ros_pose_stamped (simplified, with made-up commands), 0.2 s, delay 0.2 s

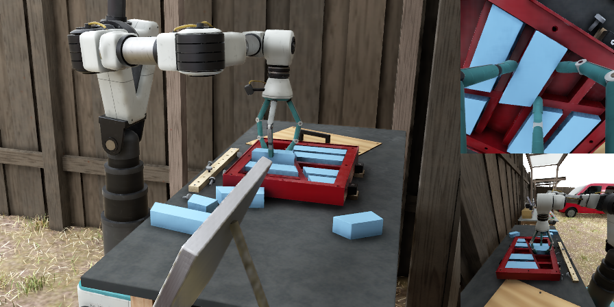R 488 4 73, 0 -8 -100, -3 100 -8, 61, tips 0 -38 200, 30 19 199, -32 20 199. Base. Camera 883 -1421 521, -33 90 -30, 94 35 0
pose: {position: {x: 0.4881, y: 0.0039, z: 0.0732}, orientation: {x: 0.016, y: -0.999, z: 0.041, w: 0.002}}
gripper: {position: 0.0612}
thumb: {thumb_x: 0.0000, thumb_y: -0.0382, thumb_z: 0.1998}
index: {index_x: 0.0303, index_y: 0.0189, index_z: 0.1993}
middle: {middle_x: -0.0316, middle_y: 0.0195, middle_z: 0.1994}
base: {forward: 0.0000, left: 0.0000, turn_left: 0.000}

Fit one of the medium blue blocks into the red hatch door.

pose: {position: {x: 0.4897, y: 0.0004, z: 0.0591}, orientation: {x: 0.015, y: -1.000, z: -0.001, w: 0.000}}
gripper: {position: 0.0601}
thumb: {thumb_x: 0.0000, thumb_y: -0.0364, thumb_z: 0.1998}
index: {index_x: 0.0317, index_y: 0.0178, index_z: 0.1993}
middle: {middle_x: -0.0322, middle_y: 0.0181, middle_z: 0.1993}
base: {forward: 0.0001, left: -0.0001, turn_left: 0.000}
